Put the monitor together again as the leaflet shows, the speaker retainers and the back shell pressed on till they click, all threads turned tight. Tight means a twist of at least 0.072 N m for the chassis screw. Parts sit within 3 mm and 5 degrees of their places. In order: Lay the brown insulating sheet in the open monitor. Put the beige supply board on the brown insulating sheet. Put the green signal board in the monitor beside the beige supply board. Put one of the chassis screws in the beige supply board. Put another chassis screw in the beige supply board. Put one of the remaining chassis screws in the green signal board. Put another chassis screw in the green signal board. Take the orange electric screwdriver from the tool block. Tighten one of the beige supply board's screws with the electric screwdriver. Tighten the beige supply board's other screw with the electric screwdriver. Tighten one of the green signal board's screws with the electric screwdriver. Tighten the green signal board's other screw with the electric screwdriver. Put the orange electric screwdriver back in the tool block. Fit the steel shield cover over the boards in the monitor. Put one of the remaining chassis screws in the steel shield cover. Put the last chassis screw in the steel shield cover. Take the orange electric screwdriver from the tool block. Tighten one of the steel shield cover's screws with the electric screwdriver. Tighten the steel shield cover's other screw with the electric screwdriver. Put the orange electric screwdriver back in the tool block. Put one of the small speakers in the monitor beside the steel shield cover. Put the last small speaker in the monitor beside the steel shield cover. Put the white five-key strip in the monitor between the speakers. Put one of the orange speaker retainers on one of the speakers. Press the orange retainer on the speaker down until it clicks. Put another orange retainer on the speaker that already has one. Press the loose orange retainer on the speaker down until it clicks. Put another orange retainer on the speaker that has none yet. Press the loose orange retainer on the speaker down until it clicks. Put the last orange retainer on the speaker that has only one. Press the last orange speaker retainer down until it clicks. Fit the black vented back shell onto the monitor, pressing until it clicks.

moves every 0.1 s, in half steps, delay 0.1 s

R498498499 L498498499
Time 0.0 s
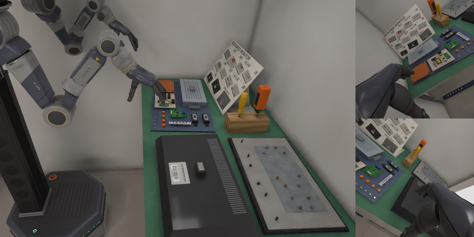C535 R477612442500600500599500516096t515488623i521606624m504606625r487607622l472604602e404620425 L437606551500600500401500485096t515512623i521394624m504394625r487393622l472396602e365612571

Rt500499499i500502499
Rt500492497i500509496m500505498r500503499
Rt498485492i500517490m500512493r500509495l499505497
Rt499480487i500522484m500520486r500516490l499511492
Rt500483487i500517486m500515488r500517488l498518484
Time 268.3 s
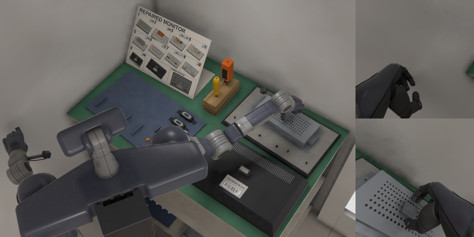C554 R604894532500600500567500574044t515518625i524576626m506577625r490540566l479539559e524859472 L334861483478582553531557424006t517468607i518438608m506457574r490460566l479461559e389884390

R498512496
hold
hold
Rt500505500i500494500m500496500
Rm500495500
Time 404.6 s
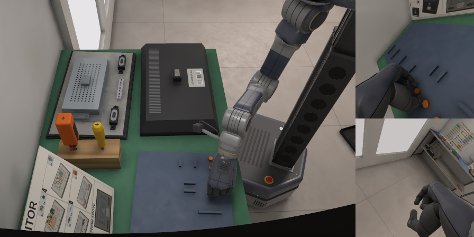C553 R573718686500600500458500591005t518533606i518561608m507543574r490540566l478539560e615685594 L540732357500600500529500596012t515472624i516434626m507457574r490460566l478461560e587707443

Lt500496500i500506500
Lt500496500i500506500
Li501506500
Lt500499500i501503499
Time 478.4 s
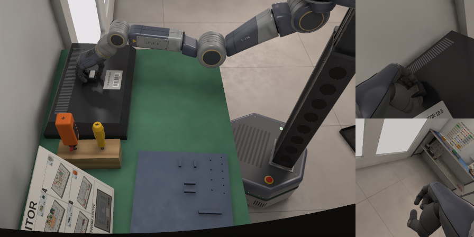C553 R573718686500600500458500591005t518533606i518561608m507543574r490540566l478539560e615685593 L433716460497600500600503498026t515474624i522434625m504434625r488434621l472436609e537673449

L504506499
L504496499
L504488499
L504486499
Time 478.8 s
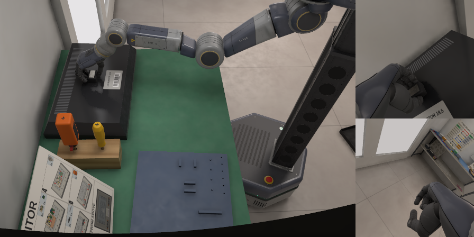C553 R572718686500600500458500591005t518533606i518561608m507543574r490540566l478539560e615685594 L433715460499600500600501497026t516474624i522434625m504433625r488434622l472436609e537674449

hold
hold
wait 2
L504494499
hold
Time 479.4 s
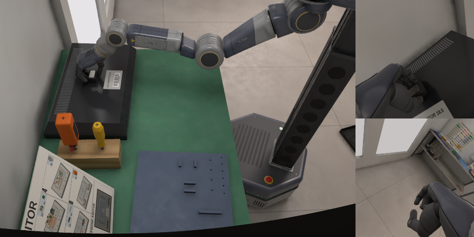C553 R572718686500600500458500591005t518533606i518561608m507543574r490540566l478539560e615686593 L433715460499600500600501497026t516474624i522433626m504433625r488433622l472436609e537674449

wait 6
Lt503464485r500506498
L504498499t501482495i499510497m500505498r500503499
Lt500501500i500499500m500499500r500499500
Lt500501500i500498500m500498500r500498500l500498500
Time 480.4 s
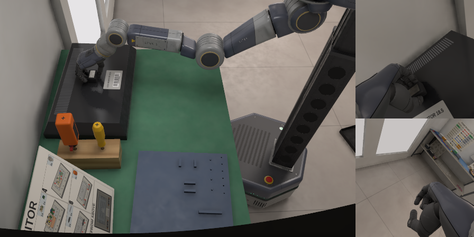C553 R572718686500600500458500591005t518533606i518561608m507543574r490540566l478539560e615686593 L433715460499600500600501497026t516474624i522433626m504433625r487433622l472436609e538674449

Lt500503500i500498500m500497500r500497500l500496500
Lt500503500i500497500m500497500r500496500l500495500
Lt500509500i500492500m500492500r500492500l500488500
L502500499t500510500i500490500m500491500r500490500l500485500
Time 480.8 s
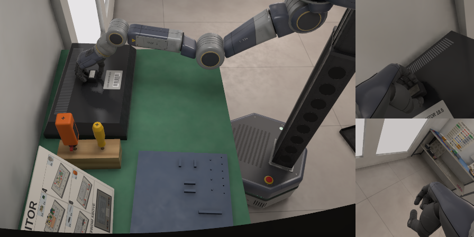C553 R573718686500600500458500591005t518533606i518561608m507543574r490540566l478539560e615686593 L434715460499600500600501497033t516477624i522430626m503429625r487430622l472433609e537674449

Lt499507500i500493500
hold
hold
hold
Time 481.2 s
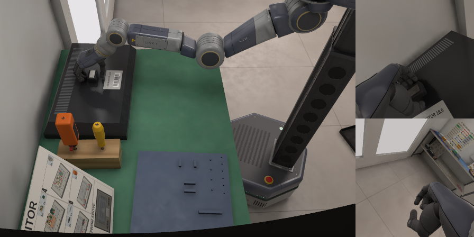C553 R573718686500600500458500591005t518533606i518561608m507543574r490540566l478539560e615686593 L434715460499600500600501497051t515486625i522421626m503420626r487420622l472418609e537674449

hold
L502488499
L502468499
L502450499
L504442499
L515442500501502502500
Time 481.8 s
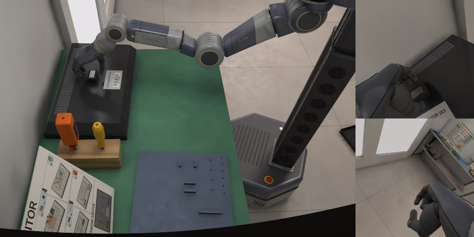C553 R573718686500600500458500591005t518533606i518561608m507543574r490540566l478539560e615686593 L434709460499600500600501497051t515486625i522421626m503420626r487420622l472418609e537673449

L530446504504504507500
L556458509505508514500
L579470514505512518500
L595476516508516523500
